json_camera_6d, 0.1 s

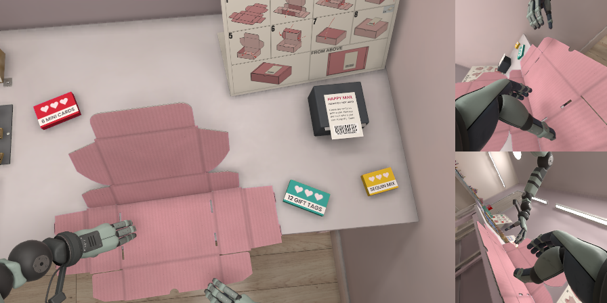R -21 307 864, -64 -29 71, -55 -47 -69, 44, tips 13 11 105, 18 68 105, 3 68 105, -10 69 102. L -253 197 882, -2 15 99, -94 33 -7, 80, tips 13 7 104, 17 -85 105, 3 -86 105, -10 -86 102. Base. Camera 1785, 1 -26 -97
{"right": {"position": [-0.021, 0.307, 0.864], "rotation": [-0.535, 0.832, -0.144, -0.546, -0.471, -0.692], "gripper": 0.044, "thumb": [0.013, 0.011, 0.105], "index": [0.018, 0.068, 0.105], "middle": [0.003, 0.068, 0.105], "ring": [-0.010, 0.069, 0.102]}, "left": {"position": [-0.253, 0.197, 0.882], "rotation": [0.333, 0.934, -0.129, -0.943, 0.326, -0.071], "gripper": 0.080, "thumb": [0.013, 0.007, 0.104], "index": [0.017, -0.085, 0.105], "middle": [0.003, -0.086, 0.105], "ring": [-0.010, -0.086, 0.102]}, "base": [0.000, 0.000, 0.000]}

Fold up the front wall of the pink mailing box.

{"right": {"position": [-0.037, 0.317, 0.884], "rotation": [-0.589, 0.780, -0.212, -0.457, -0.538, -0.709], "gripper": 0.044, "thumb": [0.013, 0.011, 0.105], "index": [0.018, 0.068, 0.105], "middle": [0.003, 0.068, 0.105], "ring": [-0.010, 0.068, 0.102]}, "left": {"position": [-0.239, 0.176, 0.901], "rotation": [0.236, 0.968, -0.087, -0.971, 0.231, -0.068], "gripper": 0.080, "thumb": [0.013, 0.006, 0.105], "index": [0.018, -0.086, 0.105], "middle": [0.003, -0.086, 0.105], "ring": [-0.010, -0.086, 0.102]}, "base": [0.000, 0.000, 0.000]}
